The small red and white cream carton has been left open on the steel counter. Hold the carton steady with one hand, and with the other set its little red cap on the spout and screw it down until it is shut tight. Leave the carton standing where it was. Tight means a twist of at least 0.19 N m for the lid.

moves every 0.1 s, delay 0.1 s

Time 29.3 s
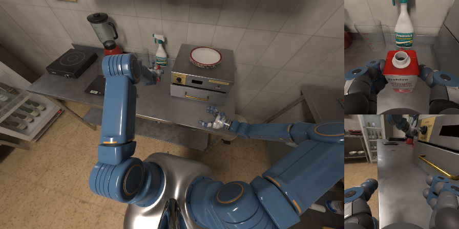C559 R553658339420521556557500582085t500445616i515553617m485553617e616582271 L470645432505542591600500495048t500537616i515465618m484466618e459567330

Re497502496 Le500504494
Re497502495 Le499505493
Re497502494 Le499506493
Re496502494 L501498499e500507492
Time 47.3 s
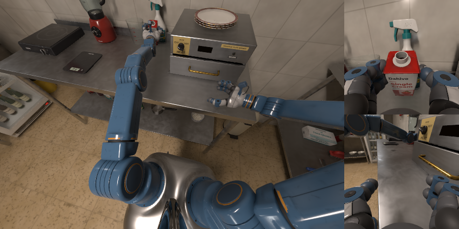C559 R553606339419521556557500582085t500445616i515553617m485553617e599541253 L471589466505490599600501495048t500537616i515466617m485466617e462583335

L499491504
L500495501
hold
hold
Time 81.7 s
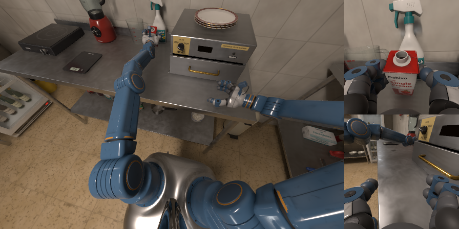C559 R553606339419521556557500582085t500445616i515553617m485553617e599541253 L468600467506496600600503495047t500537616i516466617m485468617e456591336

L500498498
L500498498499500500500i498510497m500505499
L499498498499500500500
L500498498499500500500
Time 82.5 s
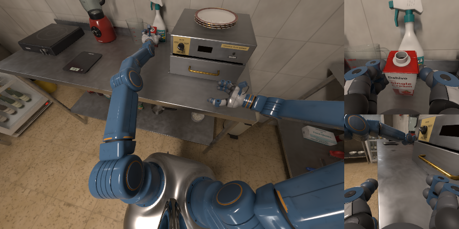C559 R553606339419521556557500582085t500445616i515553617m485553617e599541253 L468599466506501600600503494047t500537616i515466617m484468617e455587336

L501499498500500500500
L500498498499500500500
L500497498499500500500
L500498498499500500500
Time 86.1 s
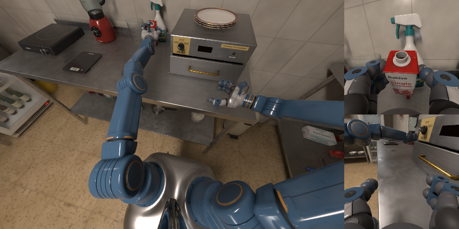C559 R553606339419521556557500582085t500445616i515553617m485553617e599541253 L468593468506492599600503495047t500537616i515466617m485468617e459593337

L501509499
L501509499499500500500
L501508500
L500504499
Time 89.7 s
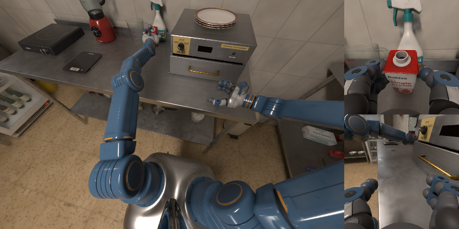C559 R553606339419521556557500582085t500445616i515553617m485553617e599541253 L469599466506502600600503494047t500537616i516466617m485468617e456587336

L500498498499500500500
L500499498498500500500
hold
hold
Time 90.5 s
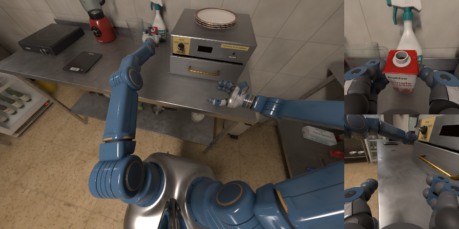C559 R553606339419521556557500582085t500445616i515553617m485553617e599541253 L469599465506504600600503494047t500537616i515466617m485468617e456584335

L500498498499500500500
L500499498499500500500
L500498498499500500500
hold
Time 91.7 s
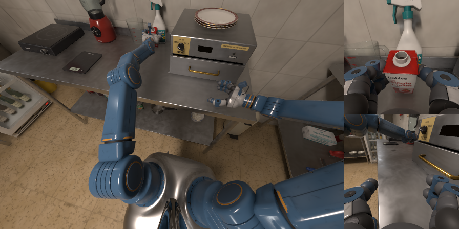C559 R553606339419521556557500582085t500445616i515553617m485553617e599541253 L469599464506508600600503494047t500537616i515466617m484468617e455580334

L500499498
L500498498499500500500
L499498498
hold
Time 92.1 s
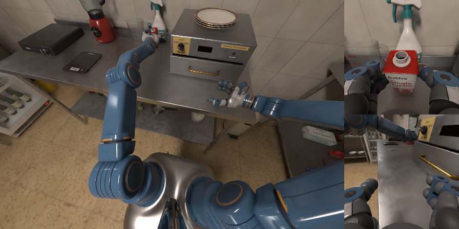C559 R553606339419521556557500582085t500445616i515553617m485553617e599541253 L469599464506510599600503494047t500537616i515466617m484468617e455579334

hold
Li500510497m501505498
hold
hold
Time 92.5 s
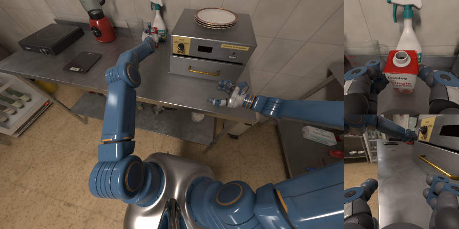C559 R553606339419521556557500582085t500445616i515553617m485553617e599541253 L469598463506510599600503494047t500537616i515466617m484468617e455579334

L500498499
L500497499
L500495500
L500494500
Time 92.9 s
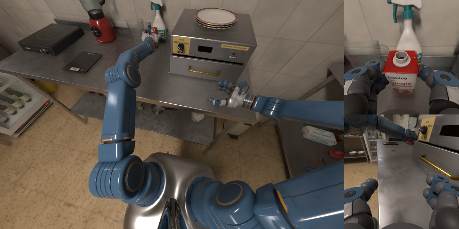C559 R553606339419521556557500582085t500445616i515553617m485553617e599541253 L469598463506510599600503494047t500537616i515466617m484468617e455578334

L501492499
L500488499
L500486500501500500500
L501488502503500500500
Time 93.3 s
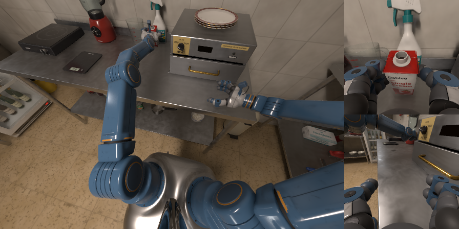C559 R553606339419521556557500582085t500445616i515553617m485553617e599541253 L469595463506510599600503494047t500537616i515466617m484468617e456577333

L501492504504500500500
L500495505504500500500
L500495505505500499500
L501496505505500500500
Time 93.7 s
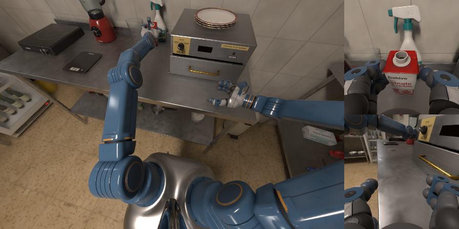C559 R553606339419521556557500582085t500445616i515553617m485553617e599541253 L469592465506506600600503494047t500537616i515466617m484468617e457580334

L500498504505500500500
L500499503504500500500
L499499502503500500500
hold
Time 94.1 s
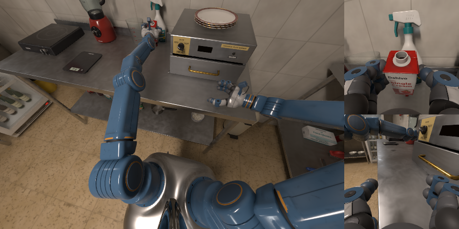C559 R553606339420521556557500582085t500445616i515553617m485553617e599541253 L469591467506500600600503494047t500537616i515466617m484468617e458587336

hold
hold
hold
L501501500
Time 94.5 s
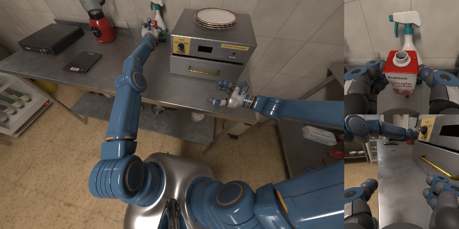C559 R553606339419521556557500582085t500445616i515553617m485553617e599541253 L469591468506498600600503494047t500537616i515466617m484468617e459589336

L501505500
L501508500
L501509500
L501509500
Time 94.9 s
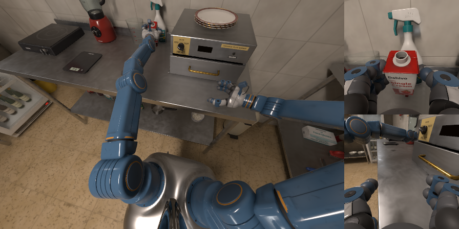C559 R553606339419521556557500582085t500445616i515553617m485553617e599541253 L469593468506498600600503494047t500537616i515466617m484468617e459590336

L501508499
L501507499
L500504499
L500502500501500500500
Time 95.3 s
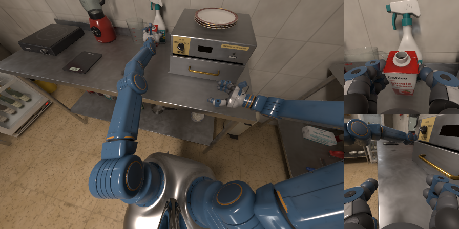C559 R553606339419521556557500582085t500445616i515553617m485553617e599541253 L470598468506498600600503494047t500537616i515466617m484468617e459592337

Lm502505499
L500500499
hold
hold
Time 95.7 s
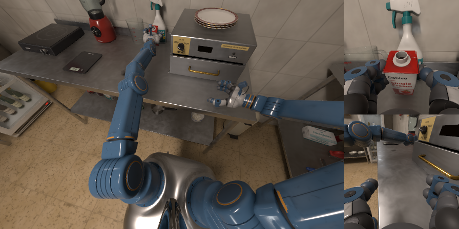C559 R553606339419521556557500582085t500445616i515553617m485553617e599541253 L470599468506498600600503494047t500537616i515466617m484468617e459594337

hold
L501499498
L500499497
L499499497500500500500
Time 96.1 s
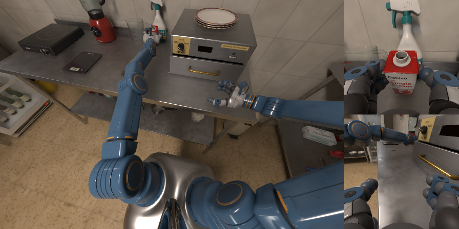C559 R553606339419521556557500582085t500445616i515553617m485553617e599541253 L470599468506498600600503494047t500537616i516466617m485468617e458593337

L500499498
L500499498
L500499497500500500500
L500499497
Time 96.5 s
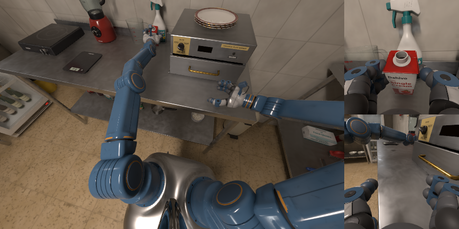C559 R553606339419521556557500582085t500445616i515553617m485553617e599541253 L470599467506498600600503494047t500537616i516466617m485468617e457590336

L500499497499500500500e501491499
hold
hold
hold
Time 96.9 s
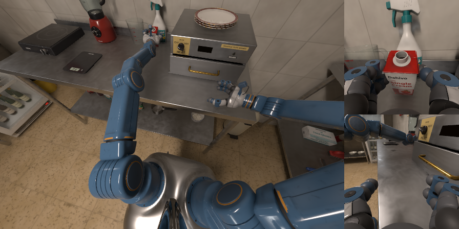C559 R553606339419521556557500582085t500445616i515553617m485553617e599541253 L470599466506500600600503494047t500537616i516466617m485468617e457587336

hold
L500496499
L500492499
L500487499501500500500
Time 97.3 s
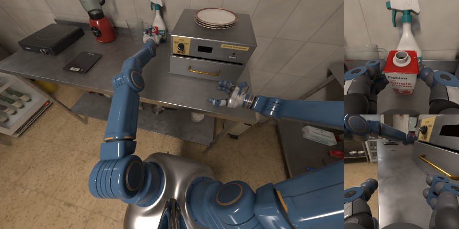C559 R553606339419521556557500582085t500445616i515553617m485553617e599541253 L470599466506500600600503494047t500537616i516466617m485468617e457587336

L500484500502500500500
L500482501503500500500
L500483501503500500500
L501485501504500499500
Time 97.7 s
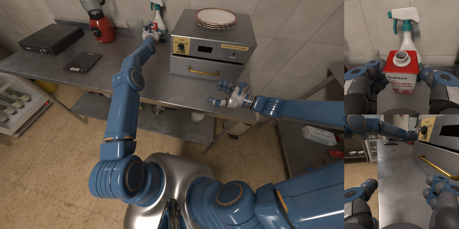C559 R553606339419521556557500582085t500445616i515553617m485553617e599541253 L470592467506497600600503494047t500537616i516466617m485468617e457586336

L501488501504500499500
L500493501
L500496501502500500500
L500497500
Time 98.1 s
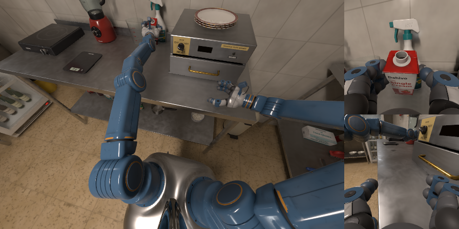C559 R553606339419521556557500582085t500445616i515553617m485553617e599541253 L470588467506494600600503494047t500537616i516466617m485468617e459588336

hold
hold
hold
L500504499
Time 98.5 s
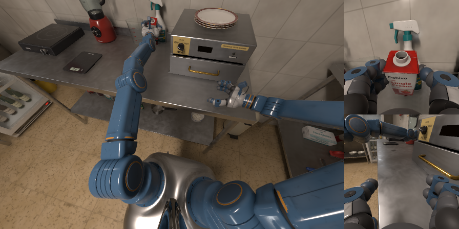C559 R553606339419521556557500582085t500445616i515553617m485553617e599541253 L470588467506493600600503494047t500537616i516466617m485468617e459589336

L499510499502500500500
L498516500
L497519500502500500500
L497518500502500500500
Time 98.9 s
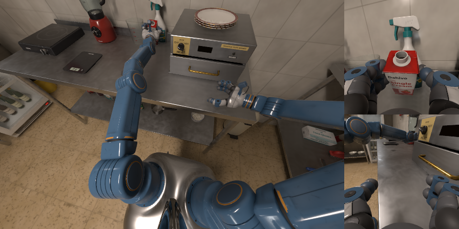C559 R553606339419521556557500582085t500445616i515553617m485553617e599541253 L469594468506491599600503494047t500537616i516466617m485468617e458593337

L498516499502500500500
L499512499
L499508499
L499504499
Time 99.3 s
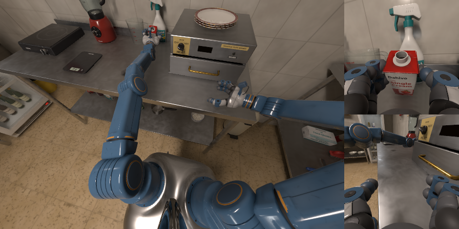C559 R553606339419521556557500582085t500445616i515553617m485553617e599541253 L468600468506490599600503494047t500537616i516466617m485468617e458596337

L500503499
L500502500
L500501500501500500500
hold
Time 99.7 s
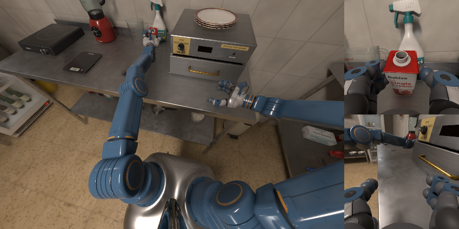C559 R553606339419521556557500582085t500445616i515553617m485553617e599541253 L468602468506489599600503495047t500537616i516466617m485468617e459598337

hold
hold
L500499499
L500500499499500500500
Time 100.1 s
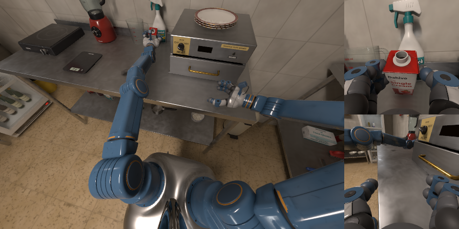C559 R553606339419521556557500582085t500445616i515553617m485553617e599541253 L468602468506489599600503495047t500537616i516466617m485468617e459599337

Li498509498
L500499499499500500500
hold
L500499499
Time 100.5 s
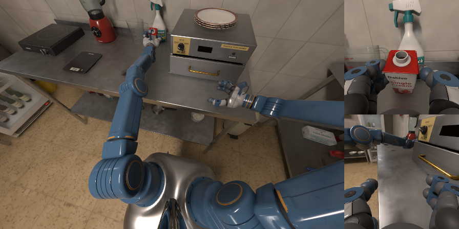C559 R553606339419521556557500582085t500445616i515553617m485553617e599541253 L468602468506490599600503495047t500536616i516466617m485468617e458597337

hold
hold
L500499498
L500499496
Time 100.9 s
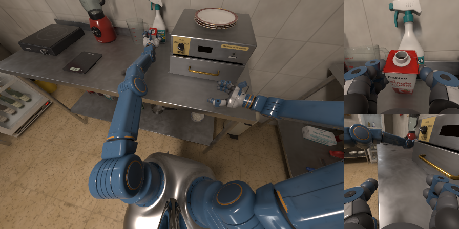C559 R553606339419521556557500582085t500445616i515553617m485553617e599541253 L468602467506490599600503495047t500536616i516465617m485468617e457596337

L500497494
L500496493
L499493493
L499489493
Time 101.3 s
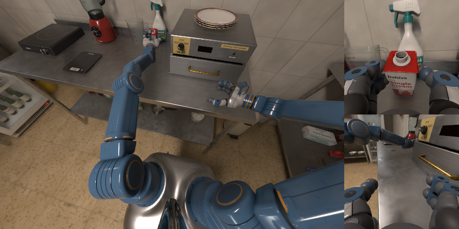C559 R553606339419521556557500582085t500445616i515553617m485553617e599541253 L468602465506491599600503495047t500536616i515465617m485468617e454591336

L499485494
L500482495
L501480498
L501479502
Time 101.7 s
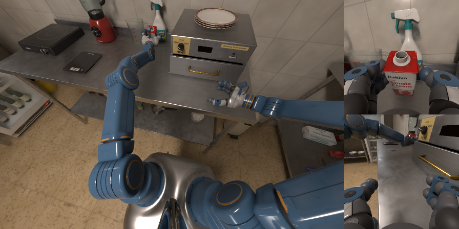C559 R553606339419521556557500582085t500445616i515553617m485553617e599541253 L468596463506491599600503495047t500536616i515465617m484468617e452582335

L500482505500500500500
L500486507
L500490507499500500500
L500493506
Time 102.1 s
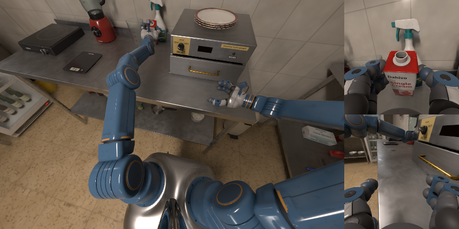C559 R553606339419521556557500582085t500445616i515553617m485553617e599541253 L468589465506491599600503494047t500536616i515465617m484468617e454583335

L501496504
L501499502
hold
Li500510497m501504499
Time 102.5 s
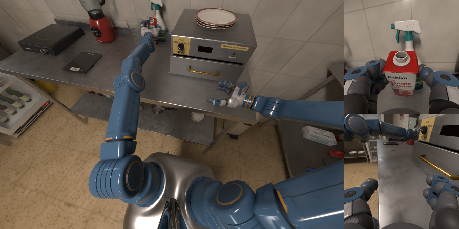C559 R553606339420521556557500582085t500445616i515553617m485553617e599541253 L468588467506492600600503494047t500536616i515465617m484468617e458588336

hold
hold
L499504500501500500500
L499510499503500500500
